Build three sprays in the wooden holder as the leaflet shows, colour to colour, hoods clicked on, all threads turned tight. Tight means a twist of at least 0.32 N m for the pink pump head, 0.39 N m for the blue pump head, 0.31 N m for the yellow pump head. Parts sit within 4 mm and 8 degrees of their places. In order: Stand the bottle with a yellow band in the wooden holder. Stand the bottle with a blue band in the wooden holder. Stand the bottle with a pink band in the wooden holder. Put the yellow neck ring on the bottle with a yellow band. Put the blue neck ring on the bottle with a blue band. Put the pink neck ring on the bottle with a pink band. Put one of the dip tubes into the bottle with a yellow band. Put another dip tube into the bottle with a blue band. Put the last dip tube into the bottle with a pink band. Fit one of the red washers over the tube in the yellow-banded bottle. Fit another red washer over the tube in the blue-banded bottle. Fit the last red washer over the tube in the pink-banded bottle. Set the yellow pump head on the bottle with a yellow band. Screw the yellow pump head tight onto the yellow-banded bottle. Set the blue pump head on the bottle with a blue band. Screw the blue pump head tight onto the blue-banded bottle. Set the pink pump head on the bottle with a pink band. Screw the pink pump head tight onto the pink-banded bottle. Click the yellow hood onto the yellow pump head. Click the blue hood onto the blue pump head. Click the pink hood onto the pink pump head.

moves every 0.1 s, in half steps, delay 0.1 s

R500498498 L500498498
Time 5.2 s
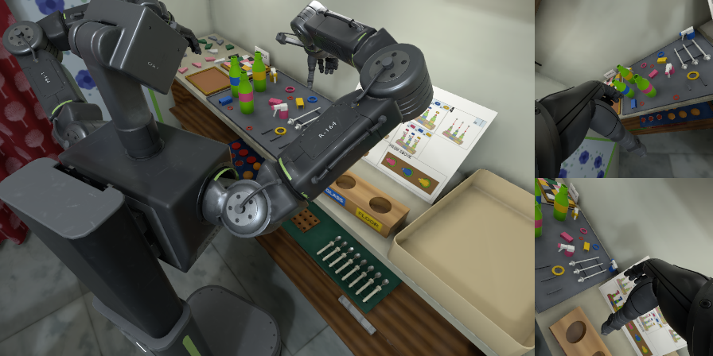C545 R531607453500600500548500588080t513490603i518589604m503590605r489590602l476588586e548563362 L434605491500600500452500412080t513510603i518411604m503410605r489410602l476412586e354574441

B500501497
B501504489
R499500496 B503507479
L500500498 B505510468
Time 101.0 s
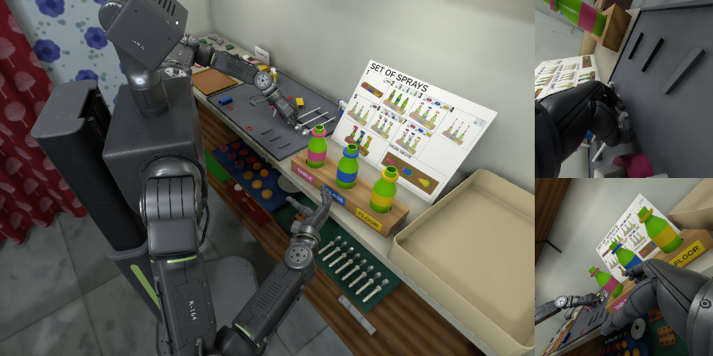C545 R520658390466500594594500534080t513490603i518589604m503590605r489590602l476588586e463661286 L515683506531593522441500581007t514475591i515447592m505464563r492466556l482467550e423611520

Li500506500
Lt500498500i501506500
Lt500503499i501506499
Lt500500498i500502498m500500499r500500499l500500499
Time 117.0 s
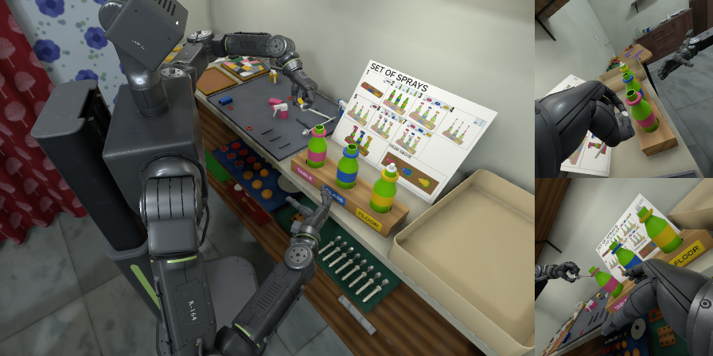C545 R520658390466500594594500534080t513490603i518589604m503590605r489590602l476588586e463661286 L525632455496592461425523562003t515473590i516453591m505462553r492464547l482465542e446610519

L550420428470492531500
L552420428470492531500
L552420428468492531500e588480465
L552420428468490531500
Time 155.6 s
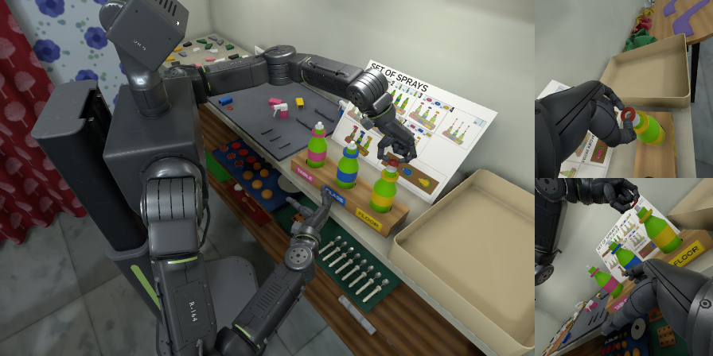C545 R520658390466500594594500534080t513490603i518589604m503590605r489590602l476588586e463660286 L574635394496599487403499523010t515477591i515445591m506463554r492465549l482466544e505602464

L498524500
L498526500
L496518503
L496508503
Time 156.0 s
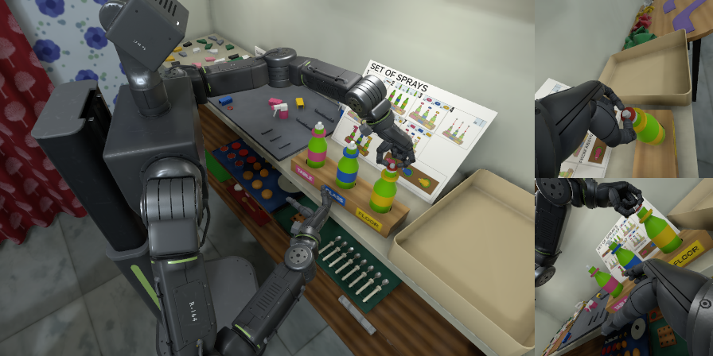C545 R521658390466500594594500534080t513490603i518589604m503590605r489590602l476588586e463660286 L574639394497599488403499523011t515477591i515445591m506463554r492465549l482466544e505604464

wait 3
Lt500498499i500503499
Lt500500501i500501500
L498498502t500501500i500499500
Lt500502500i500498500
L498490500t500503500i500497500
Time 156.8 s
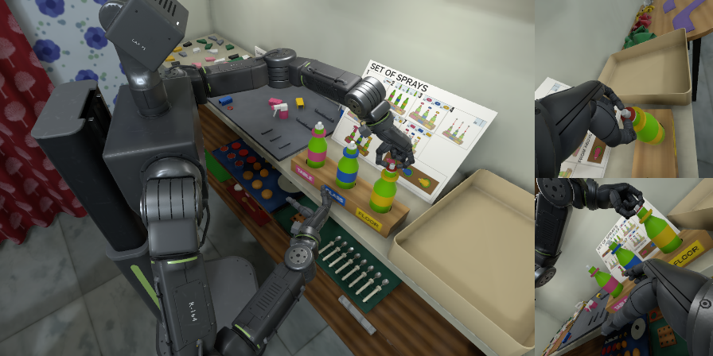C545 R520658390466500594594500534080t513490603i518589604m503590605r489590602l476588586e463660286 L574639394497599488403499523011t515478591i515445591m506463554r492465549l482466544e505604464

L496482501t499505500i499494500m500500502r500500502l500500501
L496470501t499507501i499492500m500501505r500501504l500502502
L495462505t499505500m500500505r500500503l500501505
L491452524m500500505r499500503l500501504
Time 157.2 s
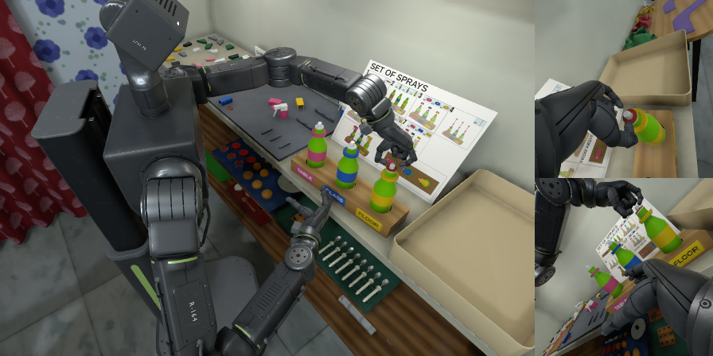C545 R520658390466500594594500534080t513490603i518589604m503590605r489590602l476588586e463660286 L574636394497599488403499523021t514484591i514438591m506463558r492466551l482467546e505602464

L483450547502500500500
L471464579502498500500m500500502r500500502l500500502e475484566
L461486603e463496590
L457506620502498502500m500500501r500500501e451504602
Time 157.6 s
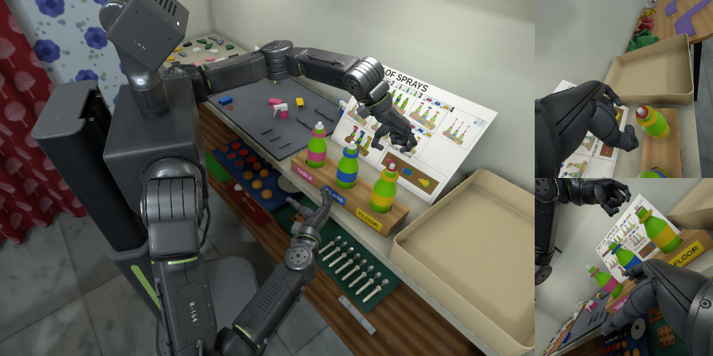C545 R521658390466500594594500534080t513490603i518589604m503590605r489590602l476588586e463660286 L571629403497599488403500523024t514486591i514436591m506463561r492465554l482467550e501600475

L454518624r500501501
L449522623504498501500
L445524619
L440524616
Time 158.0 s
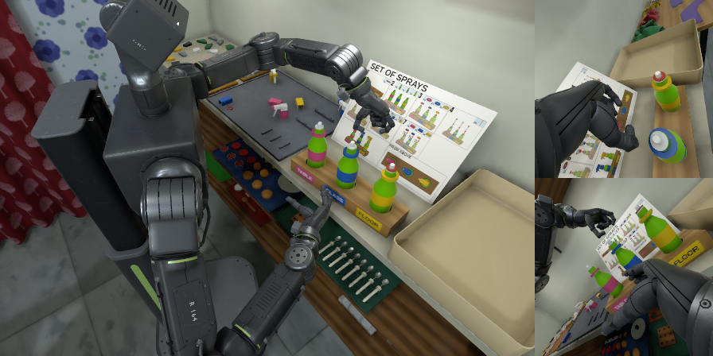C545 R521658390466500594594500534080t513490603i518589604m503590605r489590602l476588586e463660286 L563632424498599490402500521024t514486591i514436591m506463562r492466555l482467550e490602493

L434524613502500502500
L429524610e409510578
L423524606504498501500
L418524603
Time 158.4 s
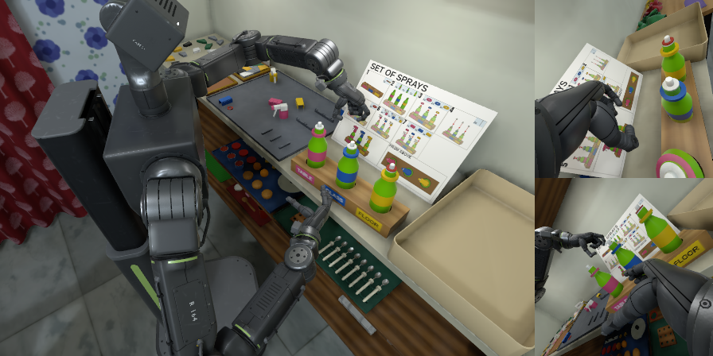C545 R520658390466500594594500534080t513490603i518589604m503590605r489590602l476588586e463661286 L551636444498600491402500521024t514486591i514436591m506463562r492466555l482467550e474605507

L414524600505498503500
L411524594
L407524593
L406524591502498502500
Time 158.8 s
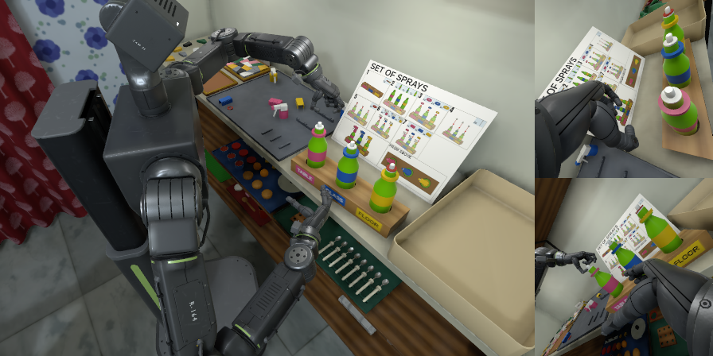C545 R520658390466500594594500534080t513490603i518589604m503590605r489590602l476588586e463661286 L537640462497600493402499520024t514486591i514436591m506463562r492466555l482467550e453607517

L404524589502498502500
L404524589
L404524589503498504500
L404524589
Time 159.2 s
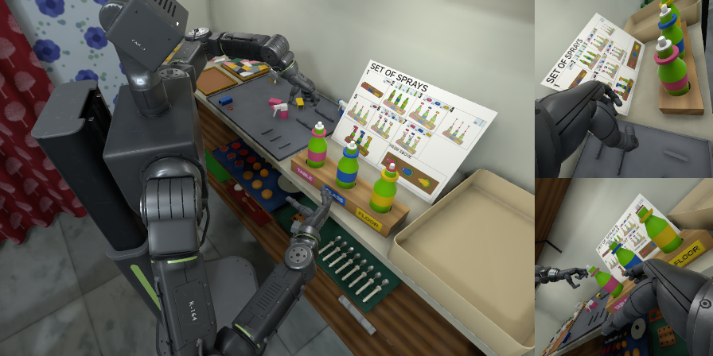C545 R520658390466500594594500534080t513490603i518589604m503590605r489590602l476588586e463661286 L520644478497600494402499519024t514486591i514436591m506463562r492466555l482467550e429607520

L404524587504498501500
L404524587
L406524587
L406524589502498502500e395492463
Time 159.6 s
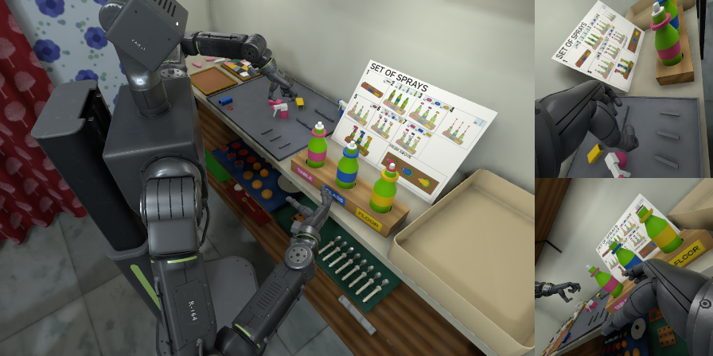C545 R520658390466500594594500534080t513490603i518589604m503590605r489590602l476588586e463661286 L503649493497600496402498518024t514486591i514436591m506463562r492466555l482467550e407605516

L406522589
L406522587502498502500
L406524587
L406524587505498503500
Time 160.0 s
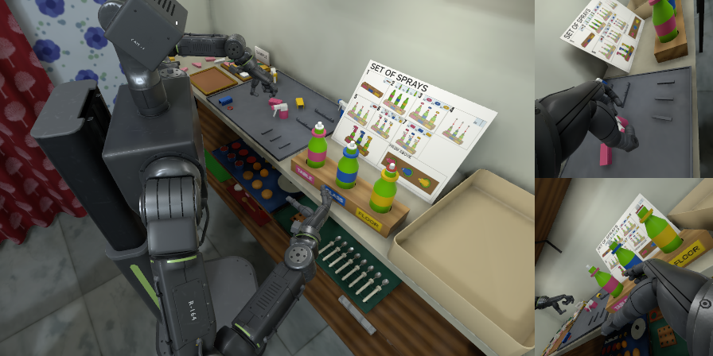C545 R520658390466500594594500534080t513490603i518589604m503590605r489590602l476588586e463661286 L487653509497600496401498517024t514486591i514436591m506463562r492466555l482467550e391604508

L406522587e442508460
L406522587
L408524586504498501500
L409532584
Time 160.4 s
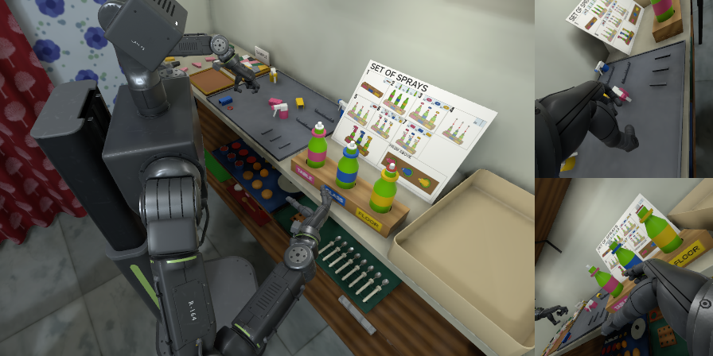C545 R520658390466500594594500534080t513490603i518589604m503590605r489590602l476588586e464661286 L470658525496600498401497516024t514486591i514436591m506463562r492466555l482467550e381605502

L413542580
L427560567
L443574553504498501500
L466576531
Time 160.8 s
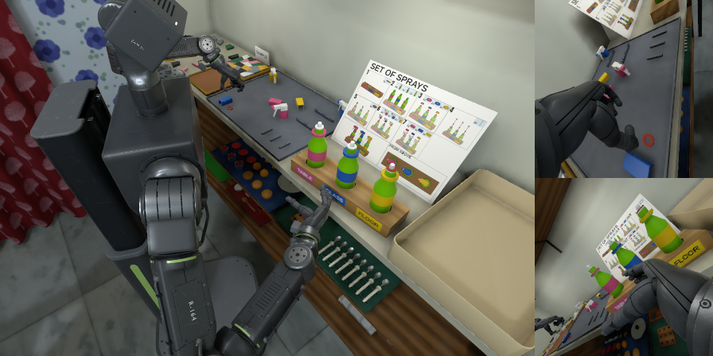C545 R520658390466500594594500534080t513490603i518589604m503590605r489590602l476588586e464661286 L456666539496600499401497515024t514486591i514436591m506463562r492466555l482467550e379608500

L482566515
L494540503
L498518498
hold
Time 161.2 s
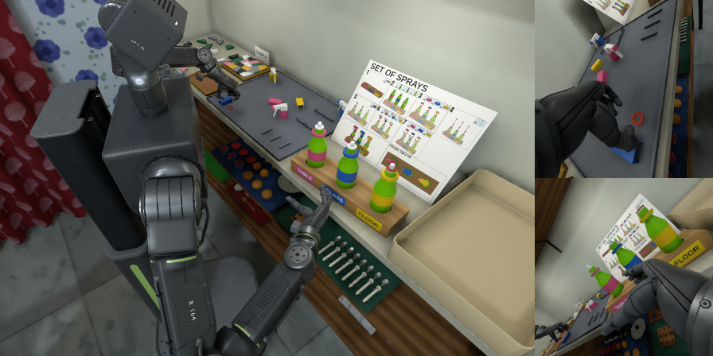C545 R520658390466500594594500534080t513490603i518589604m503590605r489590602l476588586e464661286 L452677542496600500401496514024t514486591i514436591m506463562r492466555l482467550e380610500

hold
hold
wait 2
L501498496
hold
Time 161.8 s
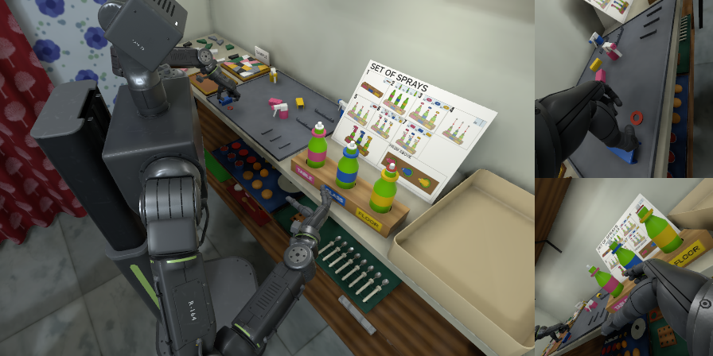C545 R520658390466500594594500534080t513490603i518589604m503590605r489590602l476588586e464661286 L453677542496600501401496514024t514486591i514436591m506463562r492466555l482467550e380610500

hold
hold
L502514498
L502530498
L504538497
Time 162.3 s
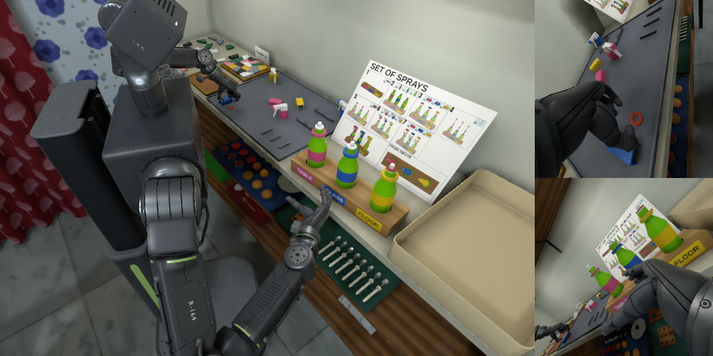C545 R520658390466500594594500534080t513490603i518589604m503590605r489590602l476588586e463661286 L453679541496600500401496514024t514486591i514436591m506463562r492466555l482467550e380611501

L502538498
L500530498
L500520498
hold
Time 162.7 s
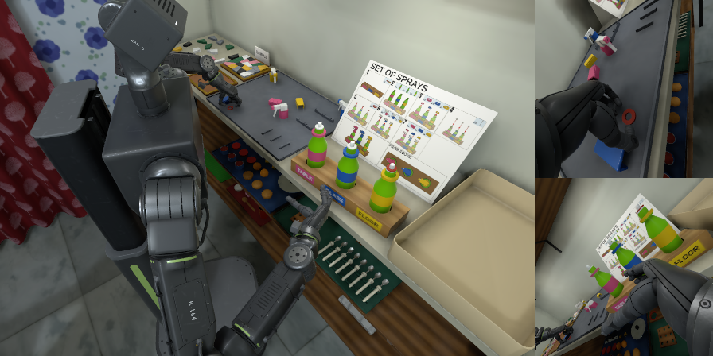C545 R520658390466500594594500534080t513490603i518589604m503590605r489590602l476588586e464661286 L453685541496600500401496514024t514486591i514436591m506463562r492466555l482467550e382613502

hold
hold
Lt500495500i500504501
hold
Li500504501
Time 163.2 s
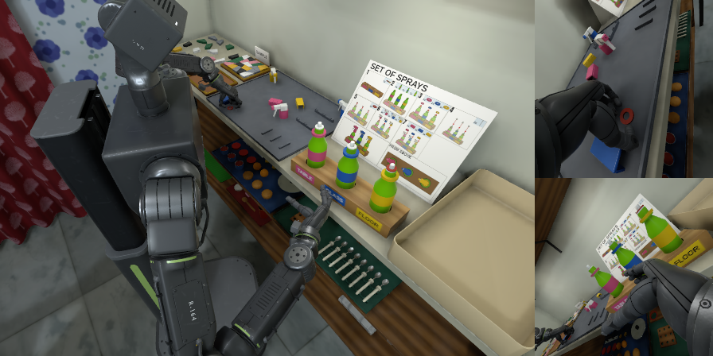C545 R520658390466500594594500534080t513490603i518589604m503590605r489590602l476588586e463661286 L454685541496600500401496514021t514484591i514437591m506463562r492466555l482467550e382613502

Li500505500
Lt500498499
Li501505500
Lt501498500i501505501
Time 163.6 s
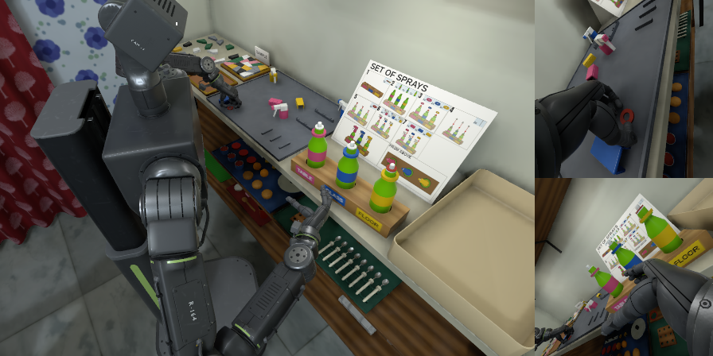C545 R520658390466500594594500534080t513490603i518589604m503590605r489590602l476588586e463661286 L454685541496600500401496514015t514480590i514441591m506463562r492466555l482467550e382613502

Lt501498500
Lt500497500i500505500
Lt500497500i500505500
Lt500501500i500501500
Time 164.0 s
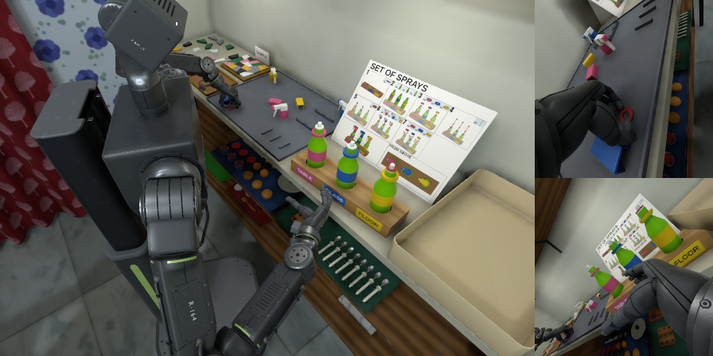C545 R520658390466500594594500534080t513490603i518589604m503590605r489590602l476588586e464661286 L454685541496600501401496514011t514478591i514445592m506463562r492466555l482467550e382613502

Lt500498499i500503499m500500499r500500499l501500499
L498500498t501497498i501504498m500500497r500500497l501500498
L498494498t501495498
L498488498i501505499m500500497l501500498
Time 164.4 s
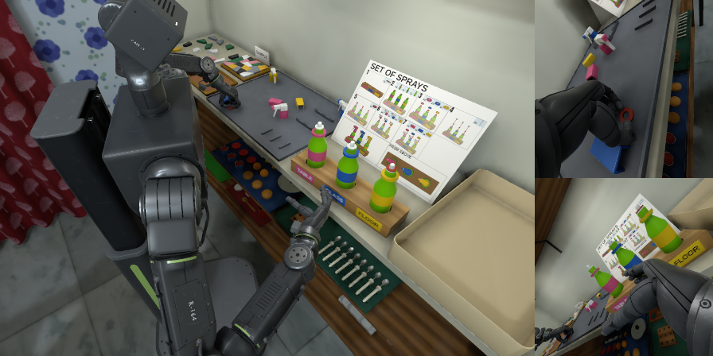C545 R520658390466500594594500534080t513490603i518589604m503590605r489590602l476588586e464661286 L453685541496600501401496514011t514478591i515445591m506463560r492466553l482467549e381613502

L500482498t500497499i501503499m500500497r500500498l500500498
L500476500i500502500e493500493
L500472500t500499500i500501500r500499498
L500470498t500497501i500503501m500501505r500500504l500500503
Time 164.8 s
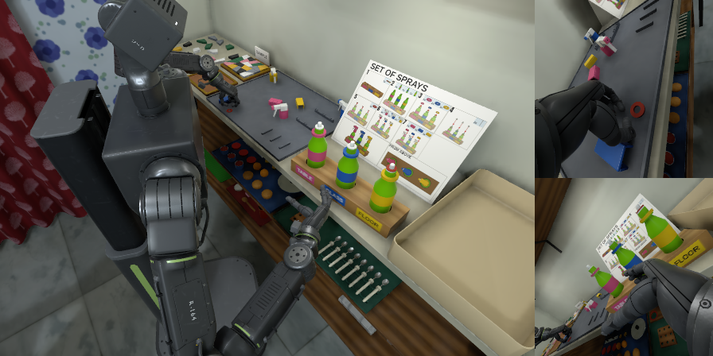C545 R520658390466500594594500534080t513490603i518589604m503590605r489590602l476588586e463660286 L453682541496600501401496514006t515475589i515449591m506463557r492466551l482467547e381612501

L500468498t500497501i500504501
L500472498t500496501i500504501
Lt500497500i501505500
Lt500497500i501505500
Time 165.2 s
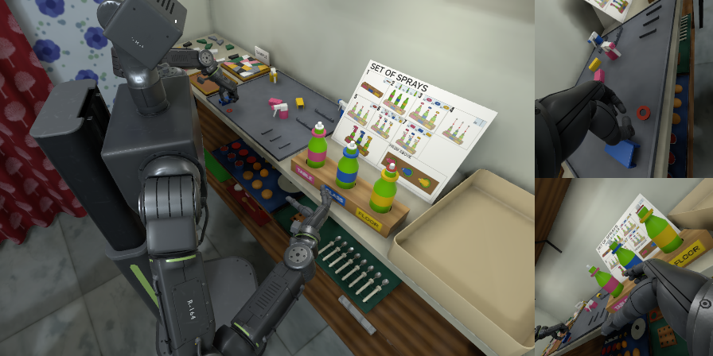C545 R520658390466500594594500534080t513490603i518589604m503590605r489590602l476588586e463660286 L453677541496600501401496514000t515471590i515453592m506464562r492466555l482467550e380611500

Lt500497500
Lt500496500
Lt500496500
L498498500t500496500
Lt500499499i500502499
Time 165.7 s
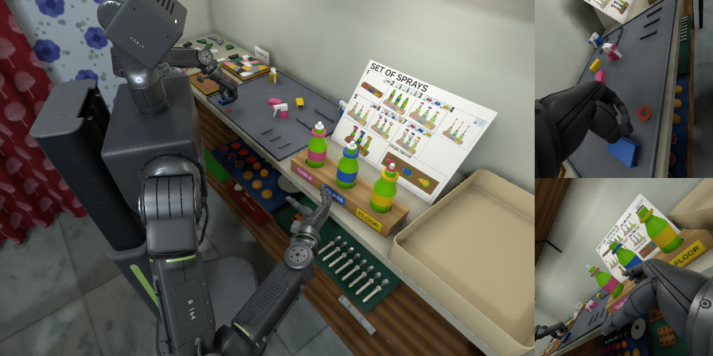C545 R520658390466500594594500534080t513490603i518589604m503590605r489590602l476588586e463660286 L453677541496600501401496514000t515467591i516457592m506464562r492466555l482467550e380611500

Lt500498498i500504498m500500499r500500499l500500499
Lm500500498r500500498l500500498
Lm500500497r500500497
Ll501500498
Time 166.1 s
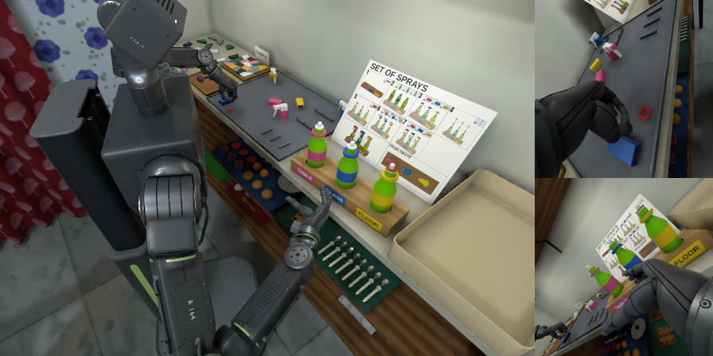C545 R520658390466500594594500534080t513490603i518589604m503590605r489590602l476588586e463660286 L453677542496600501401496514000t515467590i516458592m506464561r492466554l482467548e380611500

hold
L499488496500506500500t500501500i500498499
L499474492500512500500t499509502i498488501m499500502r500500501l500500501
L498474486500522500500t499516501i498482500r500499503l500500502
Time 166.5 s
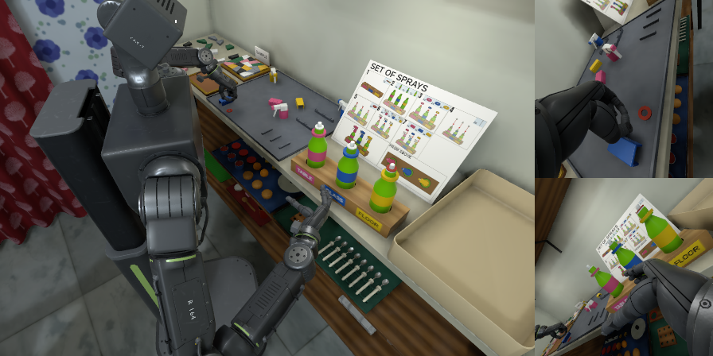C545 R520658390466500594594500534080t513490603i518589604m503590605r489590602l476588586e463660286 L453675541496600501402496517000t514469591i516454591m506464559r492467552l482467547e380611500

L497484482500532500500t499516501i498483500m500500502l500500502
L499494480500538500500t500510499i499488499m500500502r500500502
L501500480500540500500t500506499l500500501
L499510482500532500500l500500501
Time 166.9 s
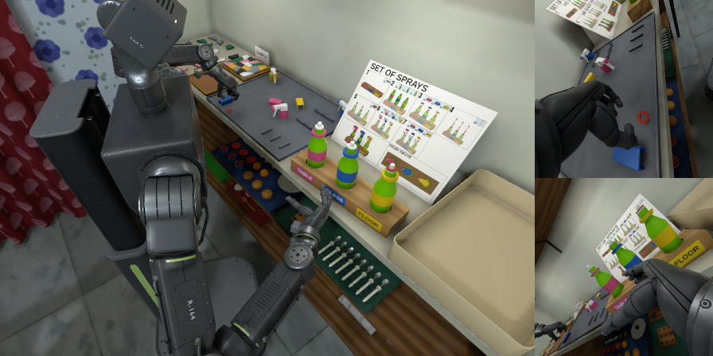C545 R520658390466500594594500534080t513490603i518589604m503590605r489590602l476588586e463660286 L453674538496600502407496538022t514484591i514436591m505464562r492466555l482467549e381611501

L500522488500524500500m500499500
L499522492
L499514496500506500500
hold
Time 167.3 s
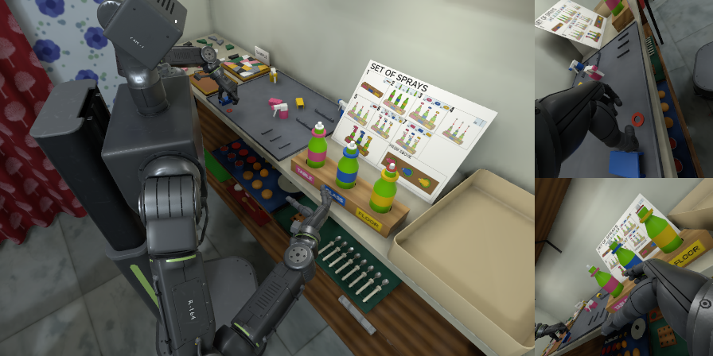C545 R520658390466500594594500534080t513490603i518589604m503590605r489590602l476588586e463660286 L453677537496600502412496547024t514486591i514435591m505463562r492466555l482467550e382612502

hold
hold
L500512498
L500528498
L500538498
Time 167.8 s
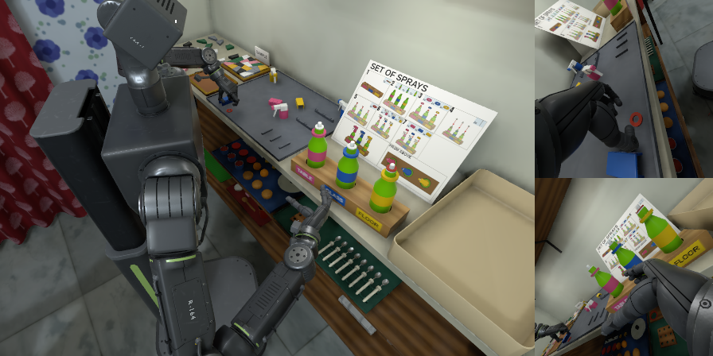C545 R520658390466500594594500534080t513490603i518589604m503590605r489590602l476588586e463660286 L453679537496600502412496547024t514486591i514435591m505463562r492466555l482467550e383613503

L500538498
L500528498
L500518498
L498508498
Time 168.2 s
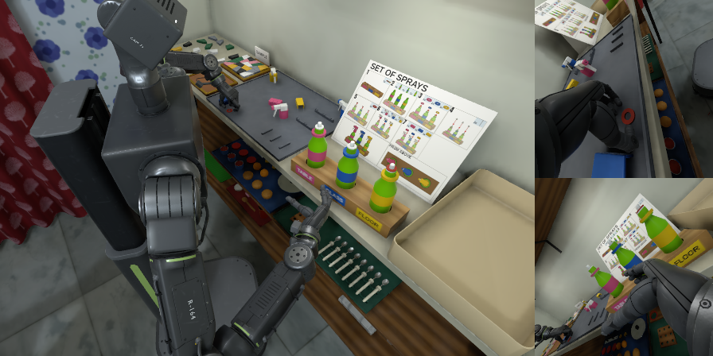C545 R520658390466500594594500534080t513490603i518589604m503590605r489590602l476588586e463660286 L453685537496600502412496547024t514486591i514435591m505463562r492466555l482467550e384614504

hold
hold
hold
L500502498t500495500i500504501
hold
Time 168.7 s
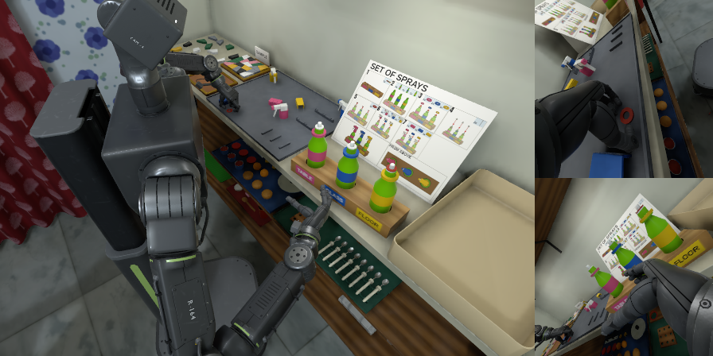C545 R520658390466500594594500534080t513490603i518589604m503590605r489590602l476588586e463660286 L453685537496600502412496547023t514485591i513436591m505463562r492466555l482467550e384614504

Li500505501
Li500505500
hold
Lt501499500i501505500
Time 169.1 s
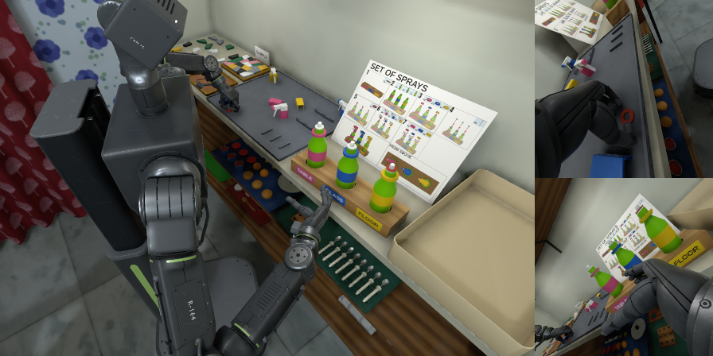C545 R520658390466500594594500534080t513490603i518589604m503590605r489590602l476588586e463660286 L453685536496600502412496547017t514481591i514440591m505463562r492466555l482467550e384614504

Lt501498500i501505501
Lt500497500
Lt500497500i500505501
Lt500497500i500505500
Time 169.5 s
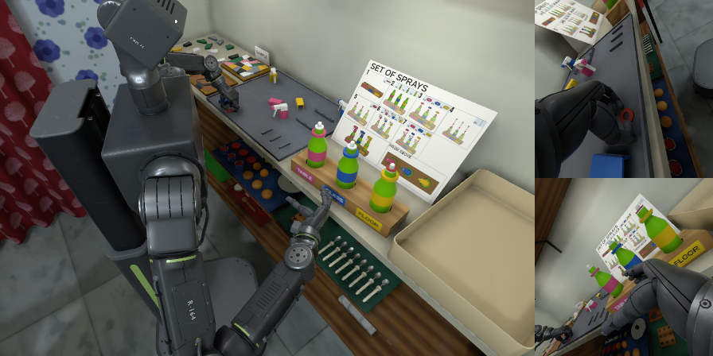C545 R520658390466500594594500534080t513490603i518589604m503590605r489590602l476588586e463660286 L453685536496600502412496547012t514478591i515444592m505463562r492466555l482467550e384614504

Lt500497500i500505500
Lt500500499i500502499
Lt500497498i501504498m500500498r500500498l500500498
Lm500500497
L498498500i501505499r500500497l501500498
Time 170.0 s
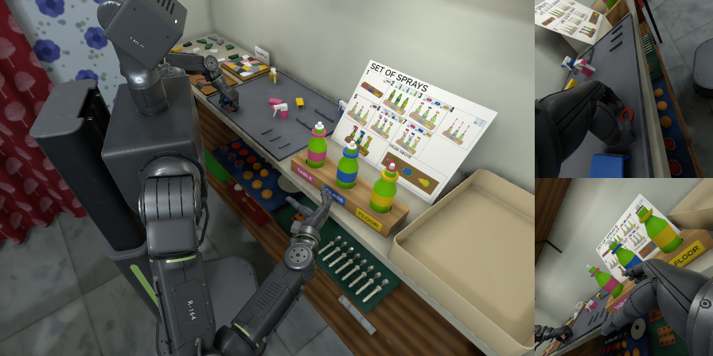C545 R520658390466500594594500534080t513490603i518589604m503590605r489590602l476588586e463660286 L453686536496600502412496547012t514478590i515445591m505463561r492466554l482467549e384614504

L498492498t500496499m500500497l501500498
L498486498r500500498
L500482498m500500497r500500498l500500498
L500476498
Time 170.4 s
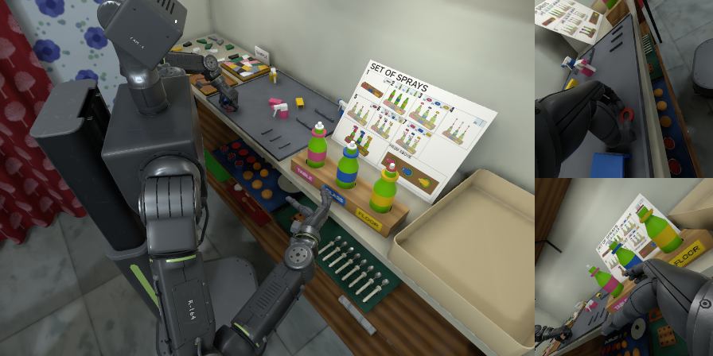C545 R520658390466500594594500534080t513490603i518589604m503590605r489590602l476588586e463660286 L453684536496600502412496547011t514478591i515445592m505463558r492466552l483467547e384614503

L500474498m500500498r500500498l500500498
L500470498
L500468498
L500472498m500500499r499499499l500499499
